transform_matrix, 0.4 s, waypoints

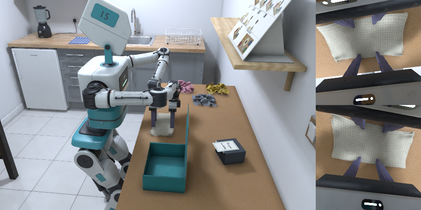R 417 91 814, 0 0 -100, -2 100 0, 58. L 300 90 815, 0 0 -100, 2 -100 0, 58. Base. Camera 477 -1290 1673, -10 88 -47, 99 11 0
right matrix: -1.000 -0.019 0.002 0.417 -0.019 1.000 -0.001 0.091 -0.002 -0.001 -1.000 0.814; gripper: 0.058
left matrix: 1.000 0.016 0.001 0.300 0.016 -1.000 0.002 0.090 0.001 -0.002 -1.000 0.815; gripper: 0.058
base: 0.000 0.000 0.000

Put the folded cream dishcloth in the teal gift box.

right matrix: -1.000 -0.019 0.000 0.417 -0.019 1.000 -0.002 0.092 0.000 -0.001 -1.000 0.813; gripper: 0.051
left matrix: 1.000 0.015 0.001 0.300 0.015 -1.000 0.001 0.090 0.001 -0.001 -1.000 0.813; gripper: 0.051
